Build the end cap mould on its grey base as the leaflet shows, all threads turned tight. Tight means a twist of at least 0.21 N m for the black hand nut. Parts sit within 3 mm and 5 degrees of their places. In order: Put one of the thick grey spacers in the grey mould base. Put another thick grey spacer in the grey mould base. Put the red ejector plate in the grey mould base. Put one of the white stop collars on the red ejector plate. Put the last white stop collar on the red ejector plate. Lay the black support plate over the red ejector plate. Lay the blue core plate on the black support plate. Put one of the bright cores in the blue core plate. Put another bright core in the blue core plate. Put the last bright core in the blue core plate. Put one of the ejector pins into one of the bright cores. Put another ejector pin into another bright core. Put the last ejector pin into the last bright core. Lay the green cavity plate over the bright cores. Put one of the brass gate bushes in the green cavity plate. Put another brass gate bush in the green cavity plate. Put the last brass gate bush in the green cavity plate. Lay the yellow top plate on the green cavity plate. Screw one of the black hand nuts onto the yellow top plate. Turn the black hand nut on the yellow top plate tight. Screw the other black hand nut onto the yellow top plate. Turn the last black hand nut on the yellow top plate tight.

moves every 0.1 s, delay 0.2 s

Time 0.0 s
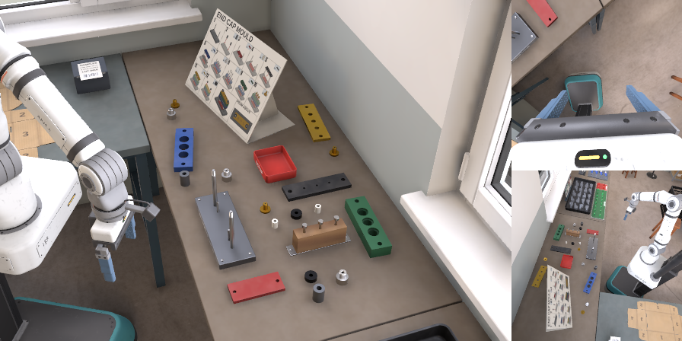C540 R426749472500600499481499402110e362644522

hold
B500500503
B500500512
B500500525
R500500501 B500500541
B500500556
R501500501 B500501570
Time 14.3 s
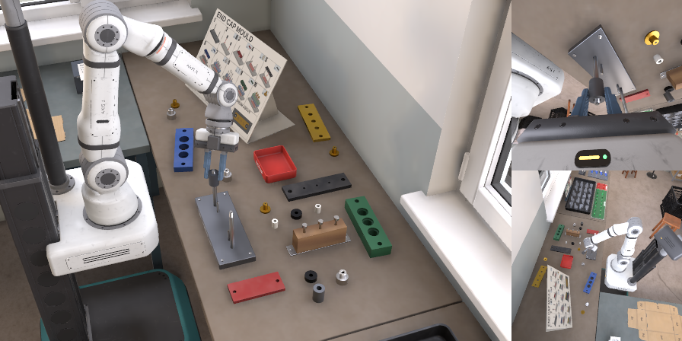C540 R466789578490588453598500480029e408673581

R500532500
R500529500
R500522500500500499500
R500514500
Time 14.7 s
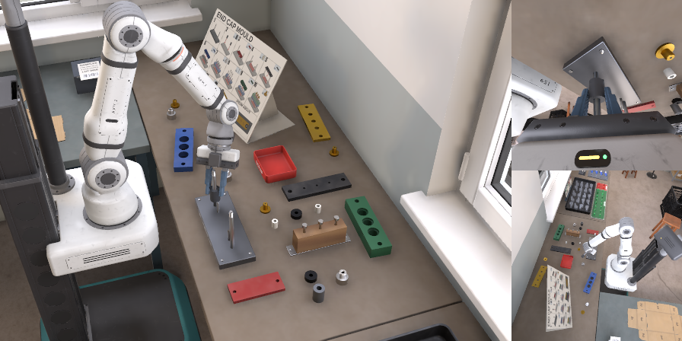C540 R467803578490588453598501480029e420676586

R500506500
R499503500
hold
hold
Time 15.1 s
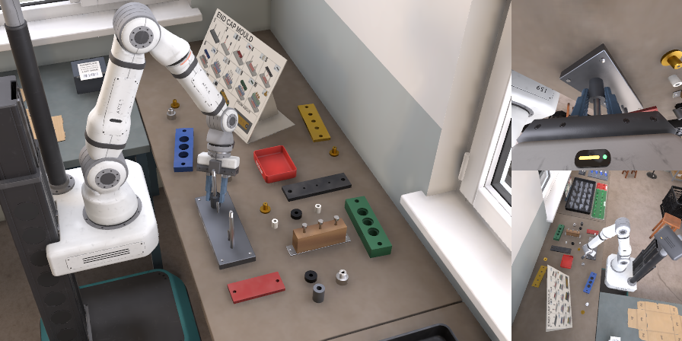C540 R467808578491588453598500480029e426678588

R499503500500500500513
hold
hold
hold
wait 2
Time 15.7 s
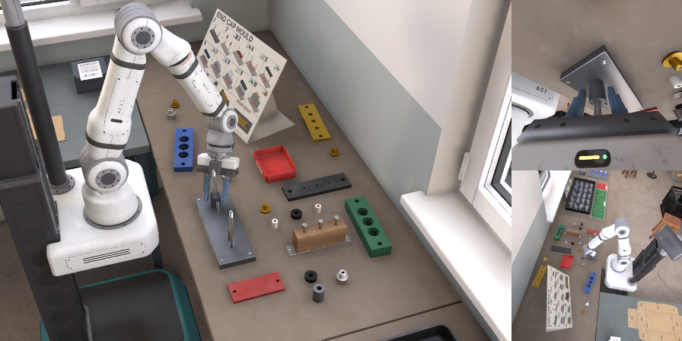C540 R466809578491588453598500480042e427678588

R501494500
R501483500
R500469500
R500456500
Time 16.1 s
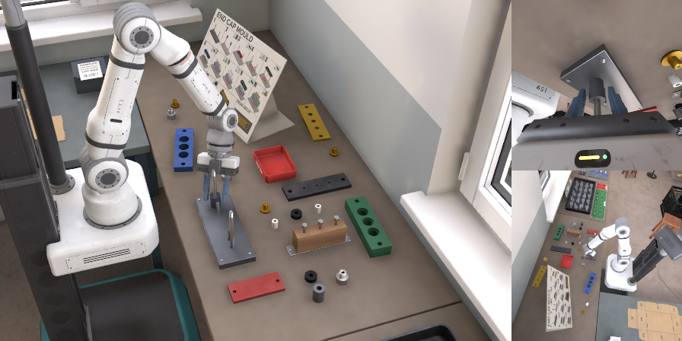C540 R467807578491588453598500480042e426678588

R500448500
R500445500
R505452494500500501512
R515465483
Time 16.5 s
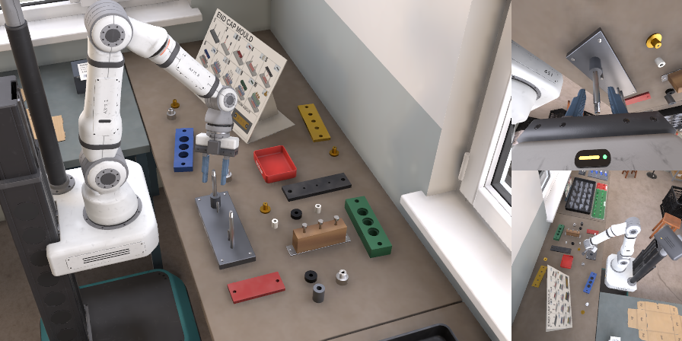C540 R467788578491588453598499480042e411674582

R525483471
R532499463500500500500
R535509460
R536513459
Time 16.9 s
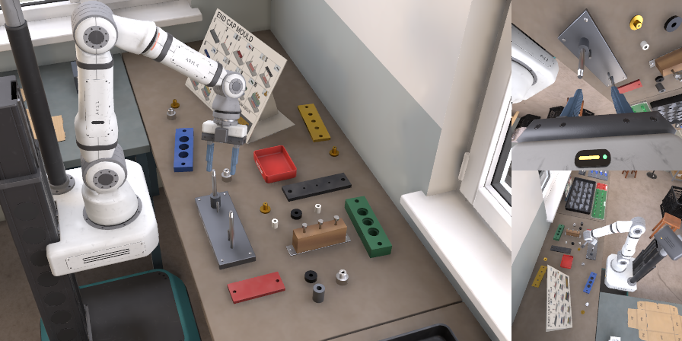C540 R474776570490588453598500480054e404672578

R535515459
R535516459
R535516459
R536516459
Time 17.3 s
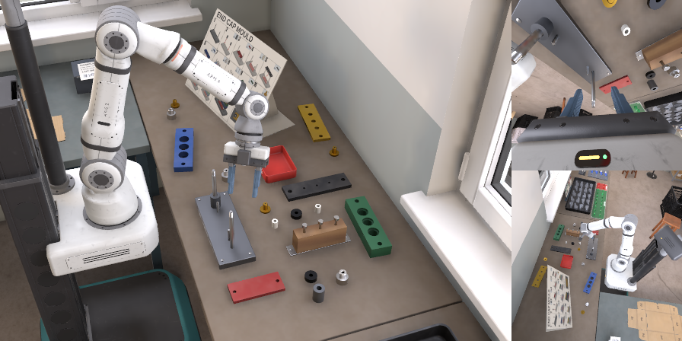C540 R489781552490588454598501480054e418675577

R535516459500500499500
R535516459
R535516459
R536516460
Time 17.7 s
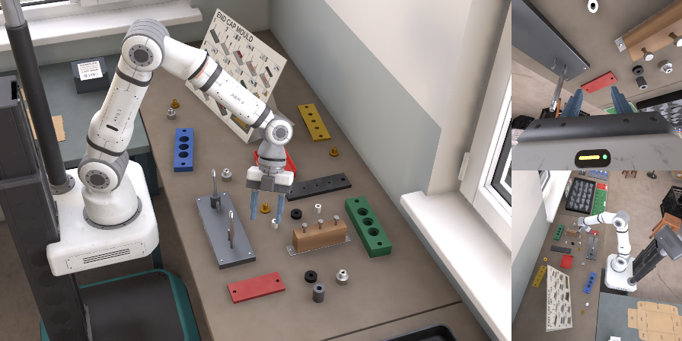C540 R503787535490588454598501480054e433680572

R536516460
R535516460
R535516460
R535516460
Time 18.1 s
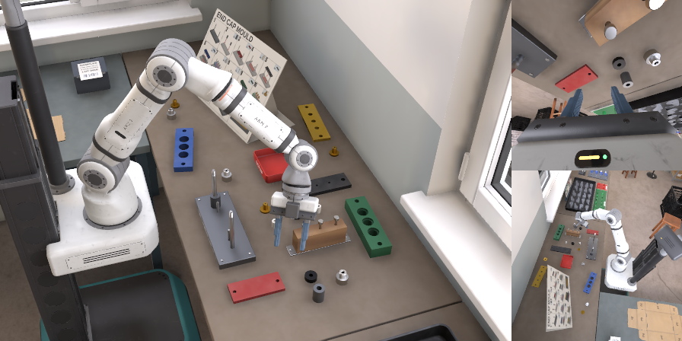C540 R518793518490588454598501480054e448688564

R531515464
R524512472
R515507483
R507503493
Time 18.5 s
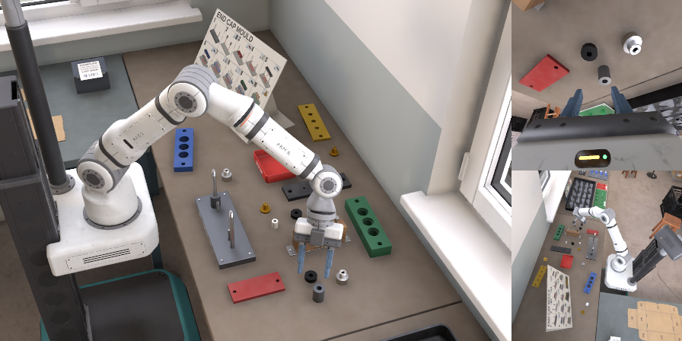C540 R532800502490588454598501480054e460700555

hold
hold
R500500500501500500500
hold
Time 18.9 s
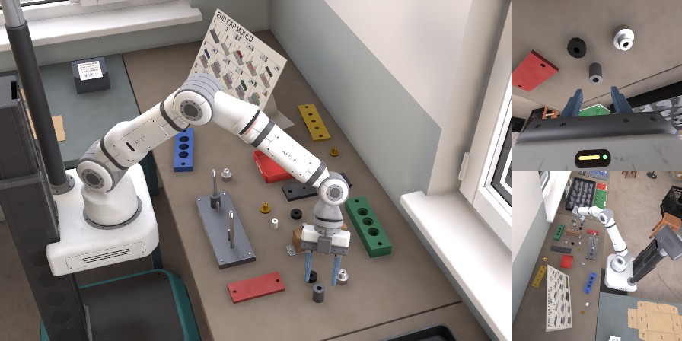C540 R534801499490588454598500480054e464704552

R500500500
hold
hold
R500507500
R499514500
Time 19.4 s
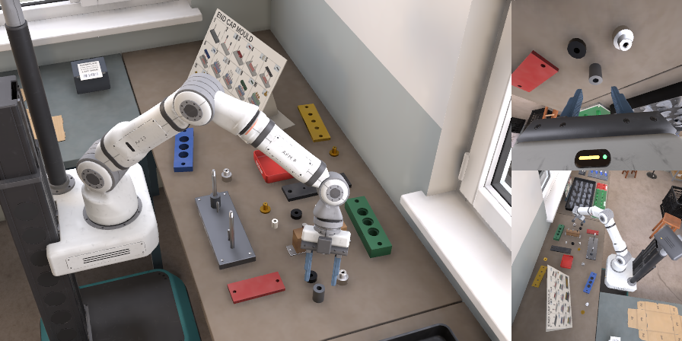C540 R534801499490588454598500480054e464704552

R499521499
R499522499
R500520500
R500514500
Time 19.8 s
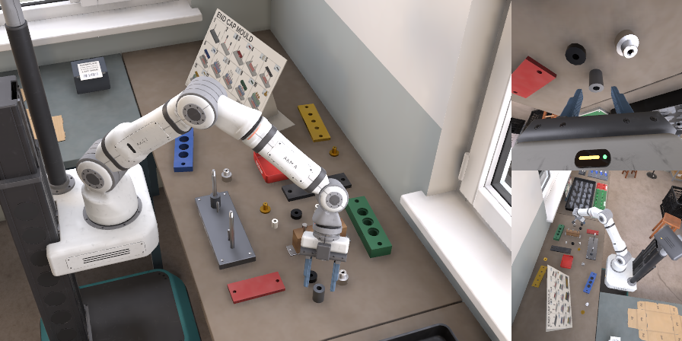C540 R534807499490588454598501480054e465706552

R500507500
R500502500
hold
hold
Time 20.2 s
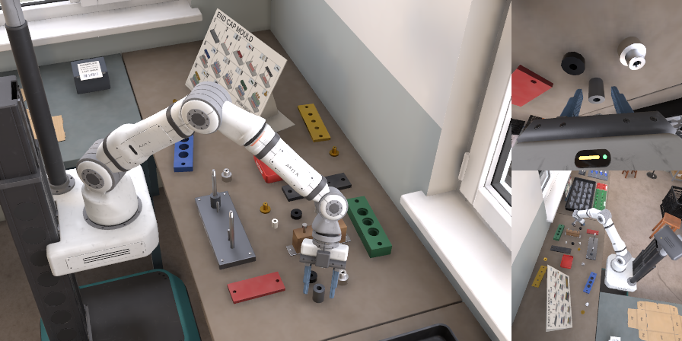C540 R534812499490588454598500480054e468709551

R500499500499500500460
R499499500499500500460
R499500500500500500460
R500500500501500500460
R500500500500500500460
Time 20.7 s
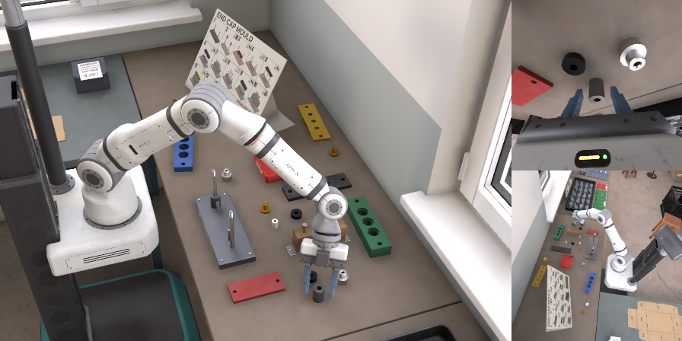C540 R534812499490588454598500480047e468708551

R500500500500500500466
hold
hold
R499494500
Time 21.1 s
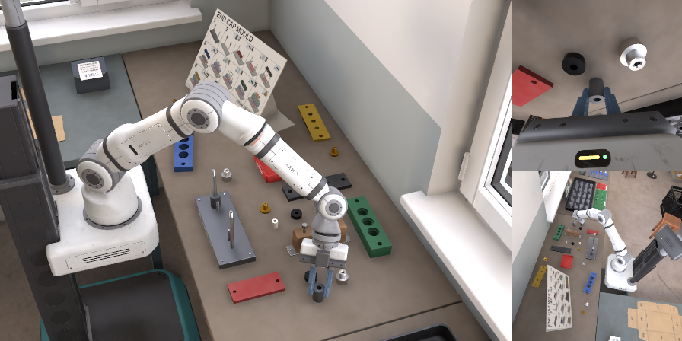C540 R534812499490588454598500480027e468708551

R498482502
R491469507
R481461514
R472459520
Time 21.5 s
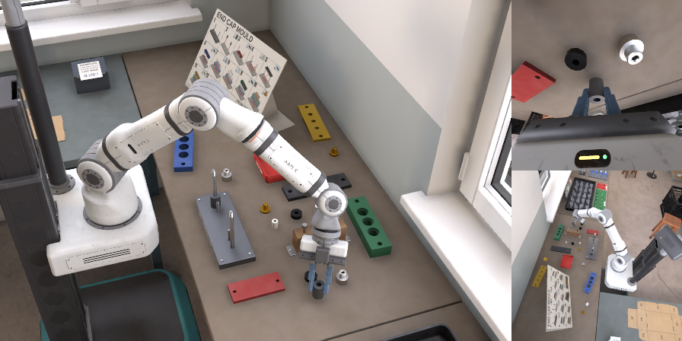C540 R534808500490588454598500480027e466707551

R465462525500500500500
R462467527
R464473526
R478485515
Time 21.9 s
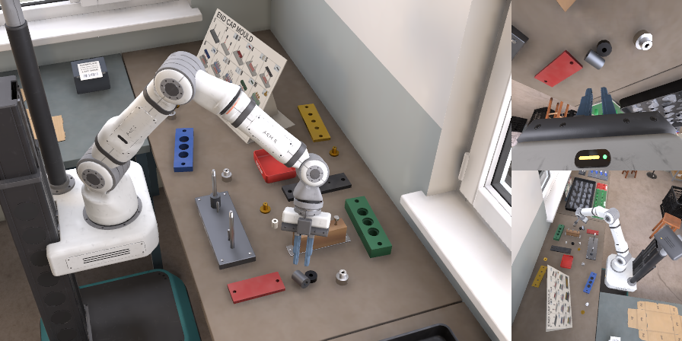C540 R521792509491588454598500480011e453693558

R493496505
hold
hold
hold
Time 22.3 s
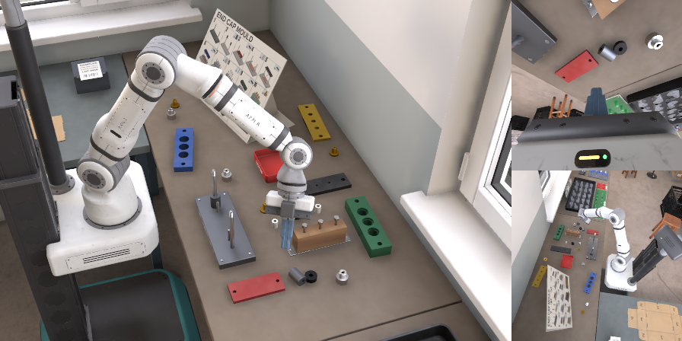C540 R513786514491588454598500480000e443686562

R500501501502504500539
R500503502504508499500
R501504502505512498500
R501505503506515498500
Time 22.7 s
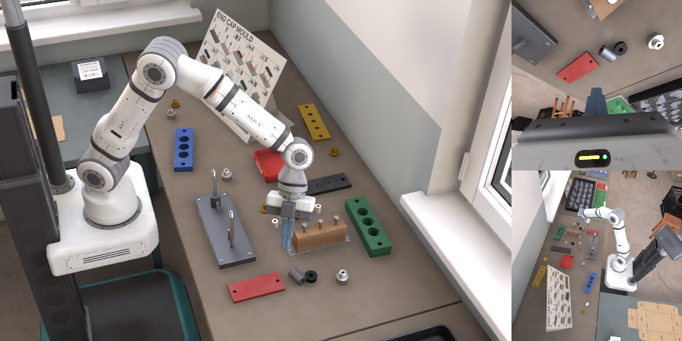C540 R513786514489589456597500476001e443686562

R501506503507516497500
R501506503507517497500
R501505503507517496500
R501505504507517496500
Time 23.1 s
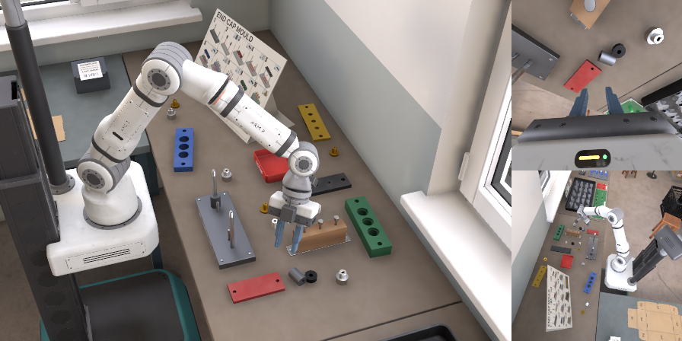C540 R514789515484593467590500456037e446688560

R501504503507517495500
R502504503506517495500
R502504503506517495500
R503504503505518494500
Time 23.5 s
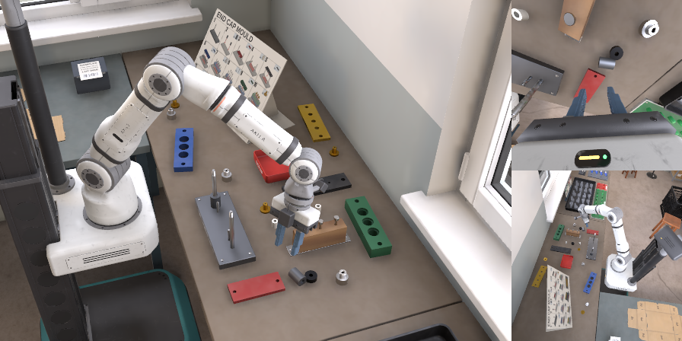C540 R514791517484597481576500435039e448689556

R503504503505518493500
R502504503505517493500
R502504502504517494500
R503504502504517494500
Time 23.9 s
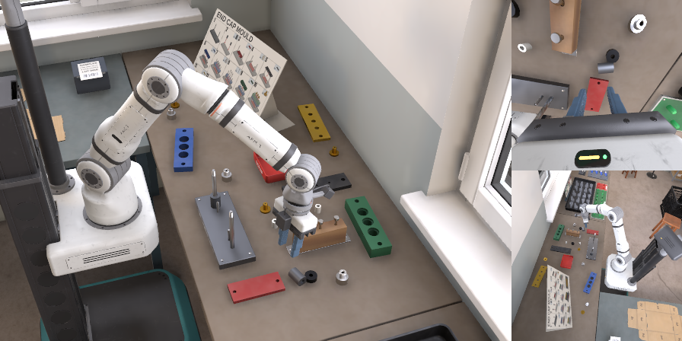C540 R516793518489599492556500417039e447690554

R504504502503517493500
R503503501503517492500
R503503501502517492500
R503503501502517492500
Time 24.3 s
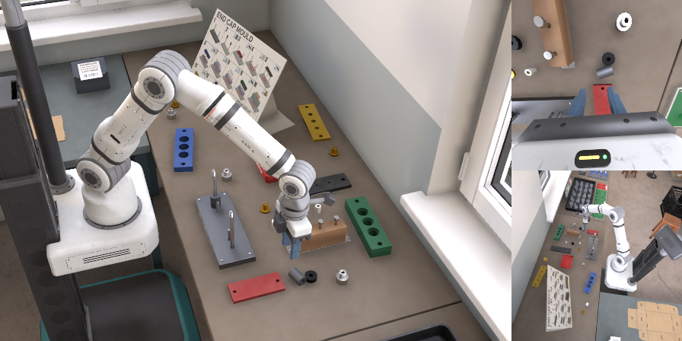C540 R517795519498600499534500406039e446689553

R503503501501517492500
R503503500501517492500
R503503500501518492500
R503504500500517492500
